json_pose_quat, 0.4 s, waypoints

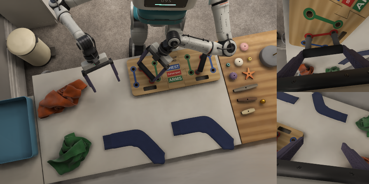R 512 -295 163, 58 29 -76, 45 -90 0, 128. L 419 -76 108, 40 -45 -80, 74 67 0, 123. Base. Camera 745 -114 1282, -17 -1 -99, -2 100 0
{"right": {"position": [0.512, -0.295, 0.163], "rotation": [0.080, -0.914, -0.215, -0.334], "gripper": 0.128}, "left": {"position": [0.419, -0.076, 0.108], "rotation": [0.290, 0.383, 0.867, -0.130], "gripper": 0.123}, "base": [0.000, 0.000, 0.000]}

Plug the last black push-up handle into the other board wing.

{"right": {"position": [0.512, -0.296, 0.162], "rotation": [0.082, -0.914, -0.218, -0.333]}, "left": {"position": [0.418, -0.075, 0.083], "rotation": [0.289, 0.382, 0.869, -0.130], "gripper": 0.110}}
